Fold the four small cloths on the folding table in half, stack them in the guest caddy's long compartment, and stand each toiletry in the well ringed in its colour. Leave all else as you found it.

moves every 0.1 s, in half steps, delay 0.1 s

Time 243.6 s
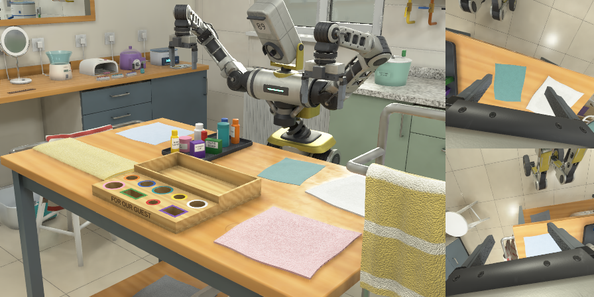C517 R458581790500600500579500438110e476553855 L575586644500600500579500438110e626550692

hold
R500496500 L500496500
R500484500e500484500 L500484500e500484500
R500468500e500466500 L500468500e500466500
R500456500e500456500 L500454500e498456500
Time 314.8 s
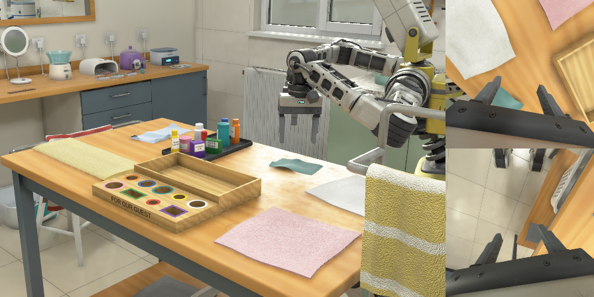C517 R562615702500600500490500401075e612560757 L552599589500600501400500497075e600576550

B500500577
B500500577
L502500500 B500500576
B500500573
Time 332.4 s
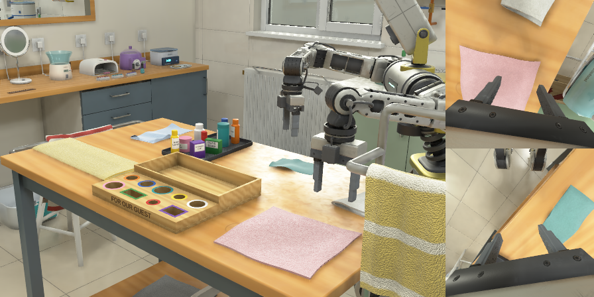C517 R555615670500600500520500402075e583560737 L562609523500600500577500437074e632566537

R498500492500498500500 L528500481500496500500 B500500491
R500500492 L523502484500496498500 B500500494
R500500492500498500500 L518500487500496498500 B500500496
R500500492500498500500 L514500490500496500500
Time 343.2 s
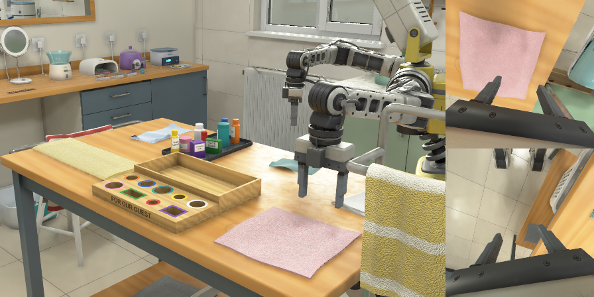C517 R563615704500600500488500401075e610561758 L551605506500600500578500438074e608564547

R501500506 L540500472500494500500 B500500479
L544500469500492500500 B500500478
R503500503500502500500 L546500468500492500500 B500500478
L548500468500492500500 B500500477
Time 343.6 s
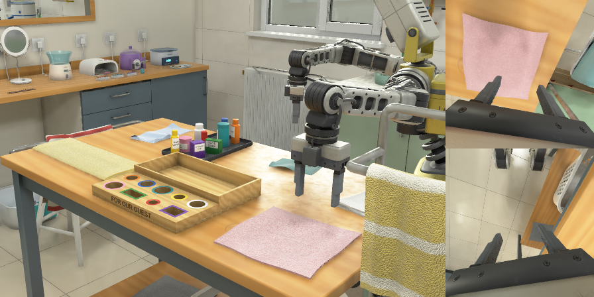C517 R566615711500600500481500402075e617561762 L549605507500600500577500437074e606562550

L548500468500492500500 B500500477
L548500468500492498500 B500500477
L549500465500490498500 B500500478
L549500465500490500500 B500500478
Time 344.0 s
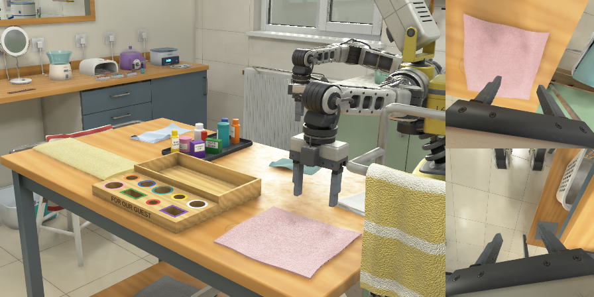C517 R570615718500600500473500404075e625561766 L549605507500600500577500436074e604562552

L549498465500492500500 B500500479
L548500468500492500500 B500500480
R498500499 L546500468500492500500 B500500481
R497500497500498500500 L544500471500492500500 B500500482
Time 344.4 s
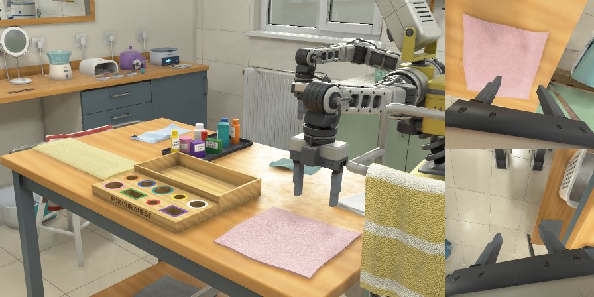C517 R574615724500600500467500406075e632561768 L549605507500600500577500436074e601561555

R497500497 L540500472498492500500 B500500484
R497500495 L539500474498492500500 B500500486
R497500495500498500500 L535500475500494500500 B500500488
R497500495 L532500478500494500500 B500500490
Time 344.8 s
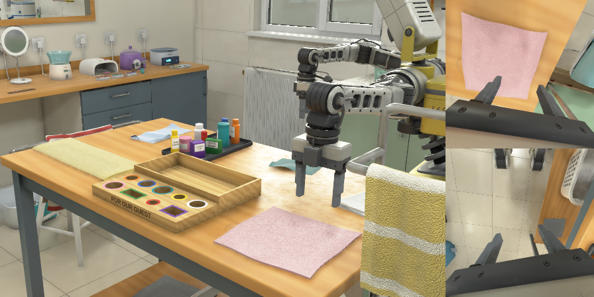C517 R576615728500600500463500407075e636561769 L550605506500600500578500437074e601561557

R497500495500498500500 L526500481 B500500492
R497500495 L523500484500496500500 B500500494
R495500495500498500500 L518500489
R494500493 L514500490500498498500
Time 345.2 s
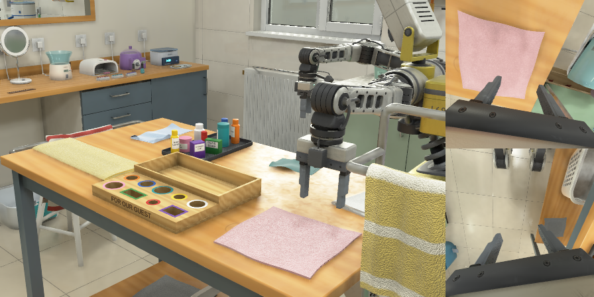C517 R577615729500600500462499408075e638561768 L552605505499600500578500438074e600562558

R496500493500498500500 L510500491500498498500
L505500497500498500500
R498500499 L504500499
hold
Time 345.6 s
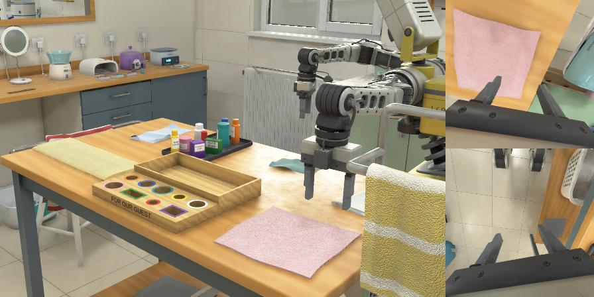C517 R576615728500600500463499407075e637561767 L554605503500600500579500439074e600562558

R500500500
hold
hold
L498528500500500500503
L498558500500500500505
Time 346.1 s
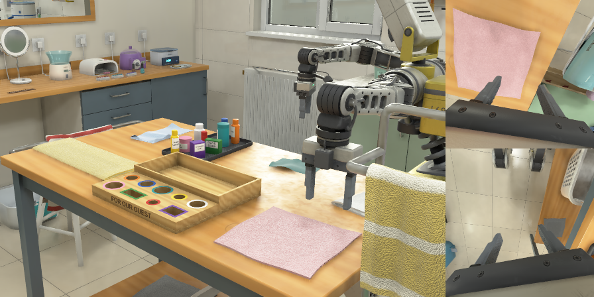C517 R576615728500600499463499407075e637561767 L555605503500600500579500439074e601562558

L496572501
L497574503500500500503
L497572503
L498564500
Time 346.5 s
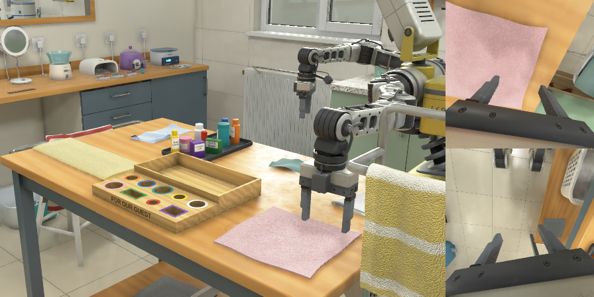C517 R576615728500600499463499407075e637561767 L554619503500600500579500439082e603569556

L498546500
L499528502
L500516500
L502510500
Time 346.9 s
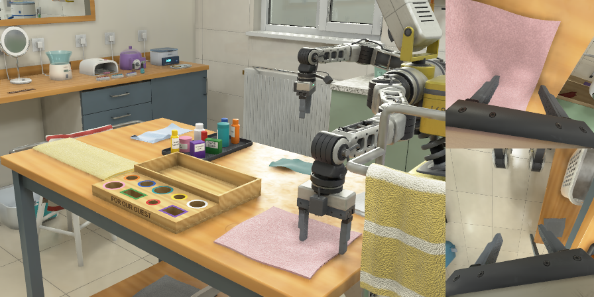C517 R576615728500600499463499407075e637561767 L554630504500600500579500439082e603575556

L500506500
L500504500
hold
L502504500
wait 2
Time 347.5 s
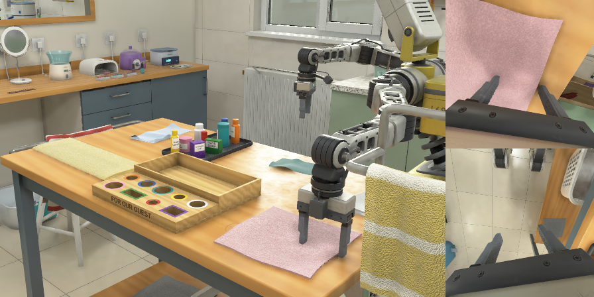C517 R576615728500600499463499407075e637561767 L554632504499600500580501439082e603575556

L500504500500500498494
L498504500500500498488
hold
L500504500500500498490
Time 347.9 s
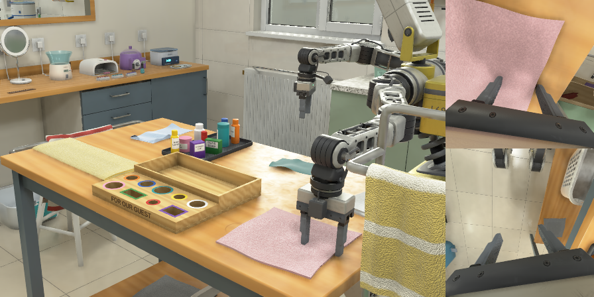C517 R576615728500600499463499407075e637561767 L553632504499600500580501439070e603575556

L498504500500500498490
L498504500500500498497
hold
L498504500498500499492
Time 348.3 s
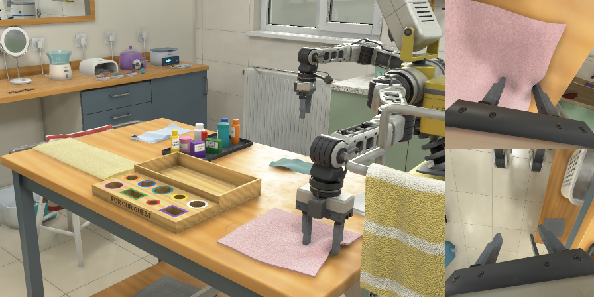C517 R576615728500600499463499407075e637561767 L553632504500600500580501439058e603575556

hold
L500504500500500500495
L498504500
L498504500500500498493
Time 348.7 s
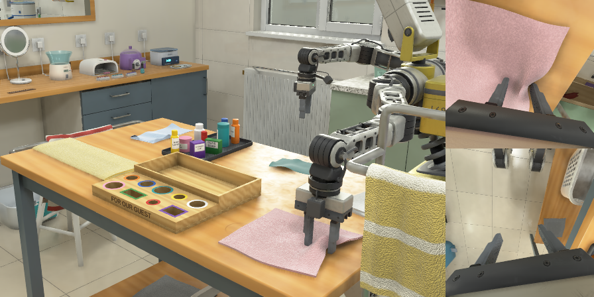C517 R576615728500600499463499407075e637561767 L553632505499600500579501439045e603575556

hold
L498504500500500498495
hold
L498504500500500500493
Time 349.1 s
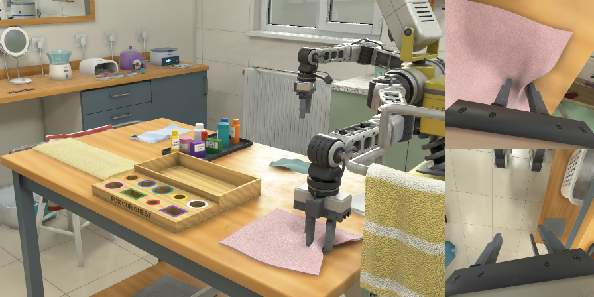C517 R576615728500600499463499407075e637561767 L552632505500600500579500439033e603575556

L499504502
L500504500500500498495
L498504500500500498500
L498504500500500500493
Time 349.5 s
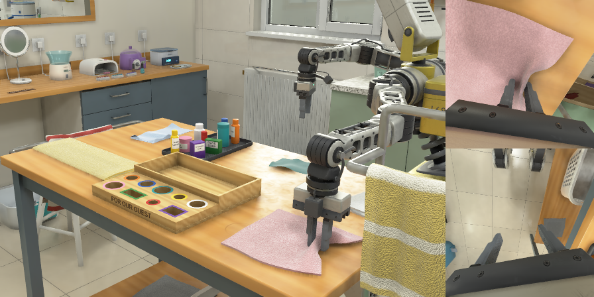C517 R576615728500600499463499407075e637561767 L552632505500600500579500439021e603575556

L498504500500500500500
L498504500500500498492
L498504500500500498492
L497504503500500500500
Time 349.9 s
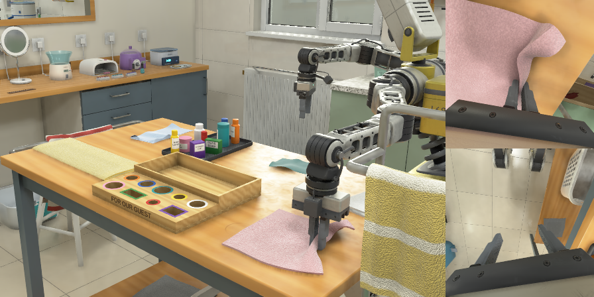C517 R576615728500600499463499407075e637561767 L551632506500600500579500439009e602575556

hold
hold
hold
hold
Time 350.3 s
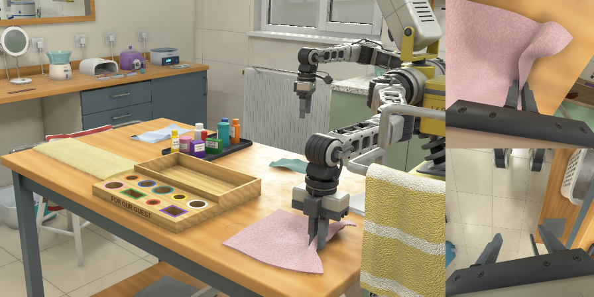C517 R576615728500600499463499407075e637561767 L551632506500600500580500439009e603575556

hold
hold
hold
hold
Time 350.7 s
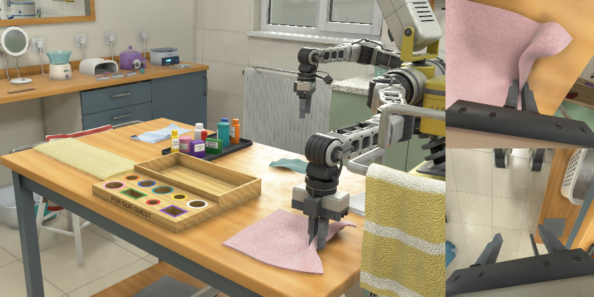C517 R576615728500600499463499407075e637561767 L551632506500600500580500439009e603575556

hold
hold
L498482500497500497500
L499462502497500495500
L495454505496500493500
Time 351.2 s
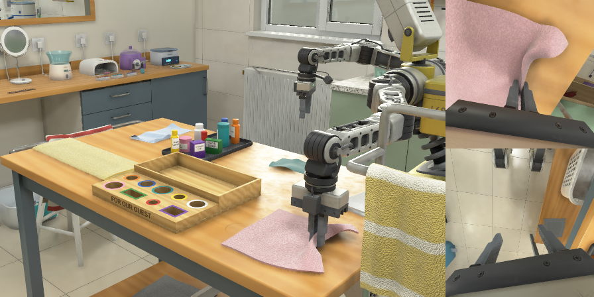C517 R576615728500600500463499407075e637561767 L551630506501600499580498439007e603574556

L492454508494500493500
L488458509494500493500
L486462510494500493500
L482466513494500493500
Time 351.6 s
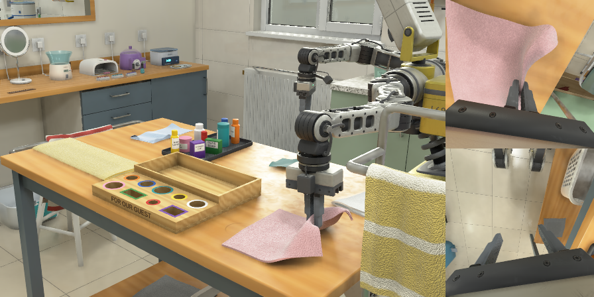C517 R576615728500600500463499407075e637561767 L549620507506600495579492439007e601569557

L479468515496500493500
L480472517496500493500
L478478518494500493500
L476484518494500493500
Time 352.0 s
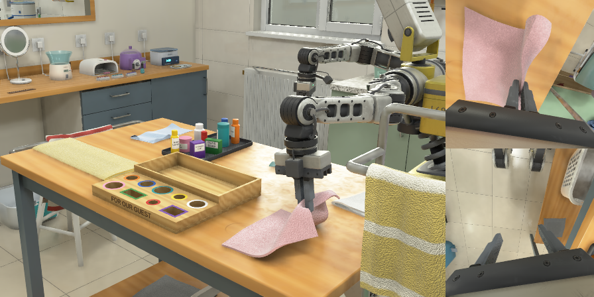C517 R576615728500600500463499407075e637561767 L545613511511599491579486440007e596566558

L474490519494500493500
L476494518494500493500
L476500518494500493500
L476506518494500493500
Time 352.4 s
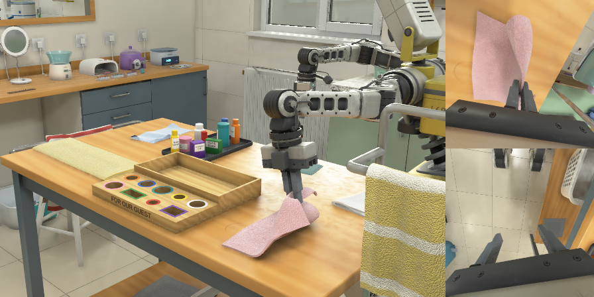C517 R576615728500600500463499407075e637561767 L539610515517598486578478441007e591564560

L476512518496500493500
L479518515496500493500
L481522515494500493500
L481528513494500493500
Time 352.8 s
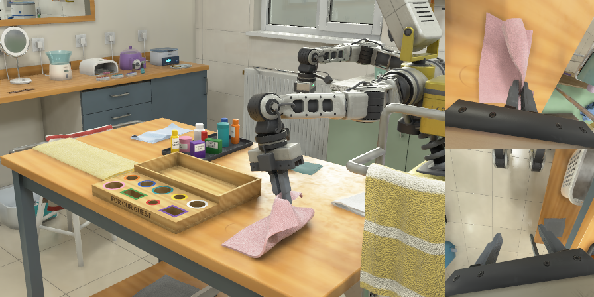C517 R576615728500600500463499407075e637561767 L534613519523596483576472442007e585565563

L482532513494500493500
L488536509494500493500
L490538509494500493500
L493542506496500493500
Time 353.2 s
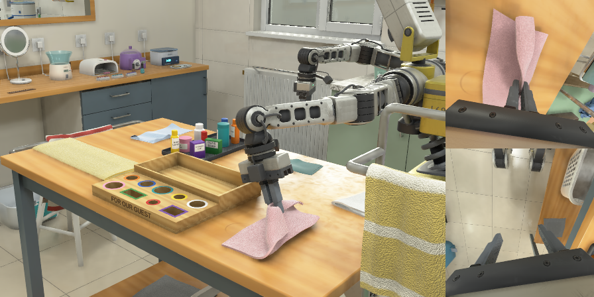C517 R576615728500600500463499407075e637561767 L531621522528594478575465443007e581567565

L497540503497500495500
L498524500497500497500
hold
hold
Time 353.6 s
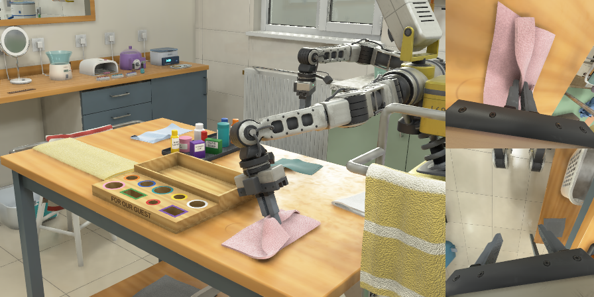C517 R576615728500600500463499407075e637561767 L530627522531592476573461444007e577570567

hold
L497502503506500509515
L491502506513500519540
L490502509518500522540
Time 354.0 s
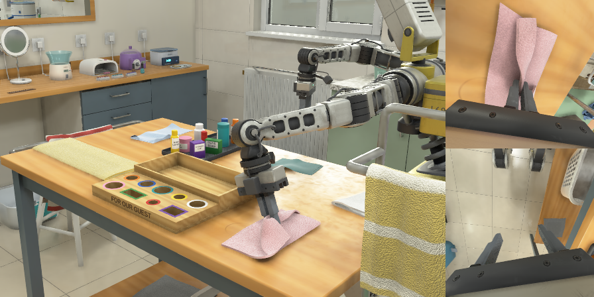C517 R576615728500600499463499407075e637561767 L529628523529593478574464443007e578569566

L486502512518500524539
L482500513518500524500
L484498510518500524511
L489498507515500519500
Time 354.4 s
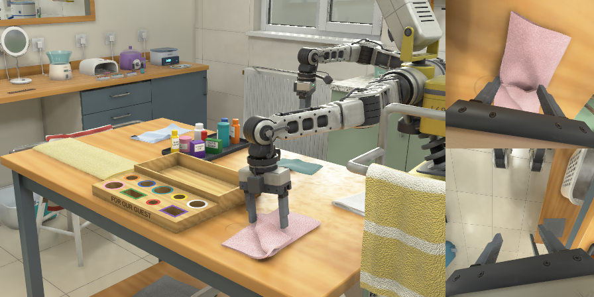C517 R576615728500600499463499407075e637561767 L526628525509599493579489440085e584569563

L493498506510500514500
L497498503506500507500
hold
hold
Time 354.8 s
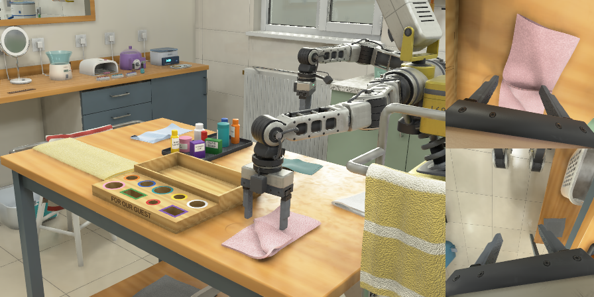C517 R576615728500600499463499407075e637561767 L525627526500600500580500439085e588569561

hold
hold
L516492496500500500475
L531484490500500500460
L542486486500500500460
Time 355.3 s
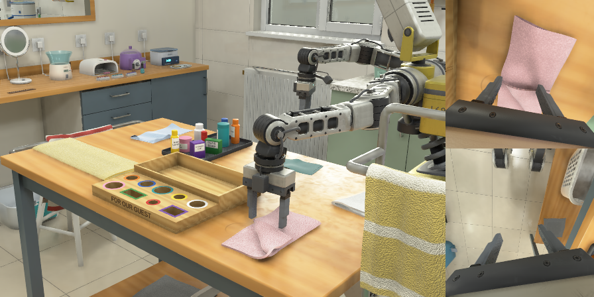C517 R576615728500600500463499407075e637561767 L527626525500600500580500439056e589569561

L542496488500500500460
L538506489500500500469
L532514488
L518520491499500502500
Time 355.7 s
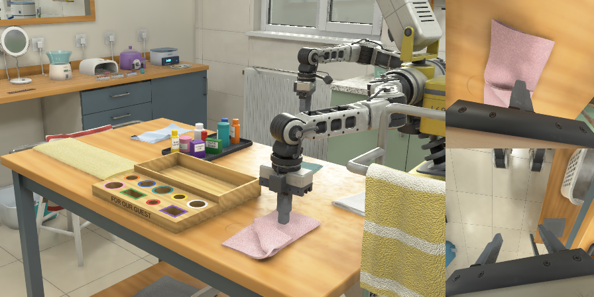C517 R576615728500600499463499407075e637561767 L536626523500600500579500439000e598568558

L504522493497500503500
L495516489495500503500
L488506484495500505500
L485500479493500506500
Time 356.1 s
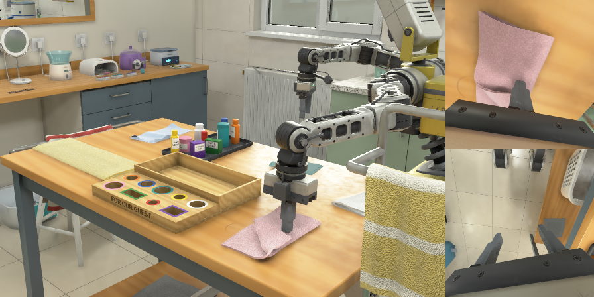C517 R576615728500600499463499407075e637561767 L536630520498600497580500439000e601569557

L480500478491500506500
L478500477491500506500
L476498477489500507500
L475496481488500509500
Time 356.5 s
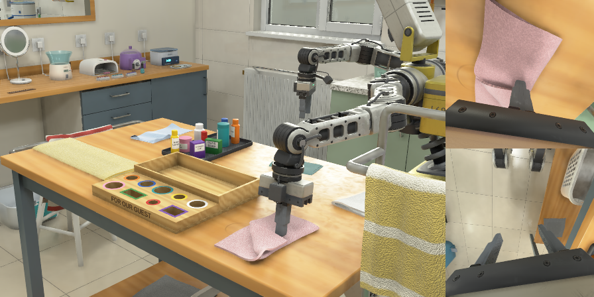C517 R576615728500600500463499407075e637561767 L532630515493599491579500439000e598570558

L475496483488500509500
L485496489493500506500
hold
L498500500
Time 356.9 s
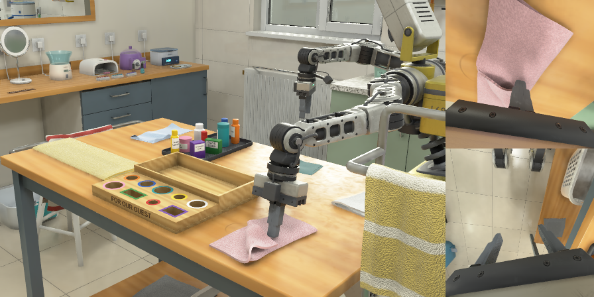C517 R576615728500600500463499407075e637561767 L528629513488598484579500439000e596570558

hold
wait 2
L497494497497500503500
L495486495495500505500
L492482494493500506500
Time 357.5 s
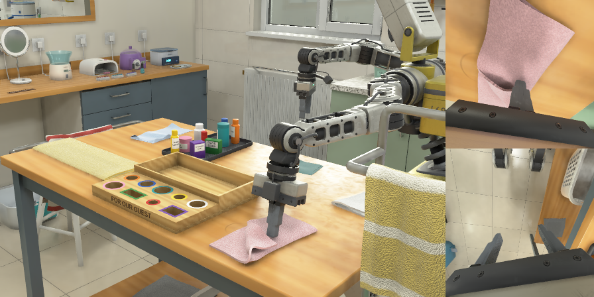C517 R576615728500600500463499407075e637561767 L527629513488598484579500439000e596570558

L490482494491500506500
L488482495491500506500
L486482495493500506500
L483484498493500506500
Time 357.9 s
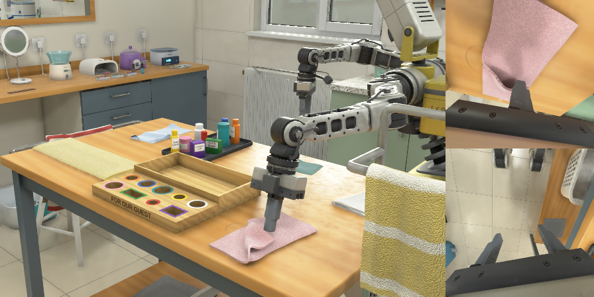C517 R576615728500600500463499407075e637561767 L525625511483596478579500439000e598568558

L484486500493500504500
hold
L496498501
hold
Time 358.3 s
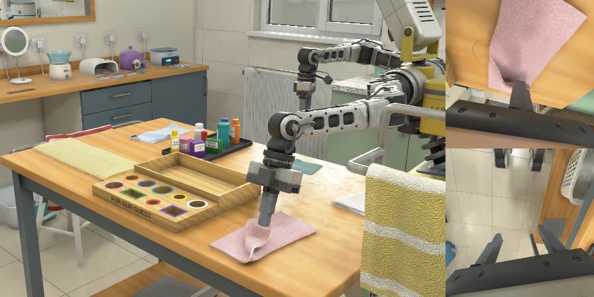C517 R576615728500600500463499407075e637561767 L522622511480594474579500439000e598567558

hold
hold
L506506492499500502512
L511512485499502502530
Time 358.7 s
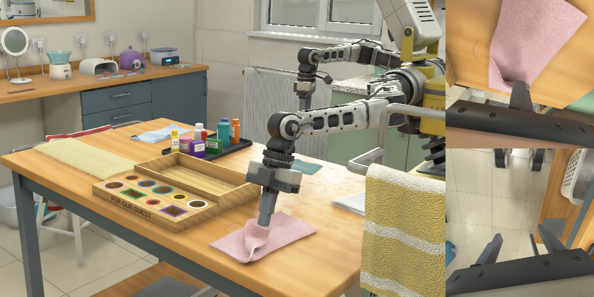C517 R576615728500600500463499407075e637561767 L522622511479594473579500439000e598567558

L514514480498510499500
L515512478494520493515
L515504478492528492500
L512500481492532492500
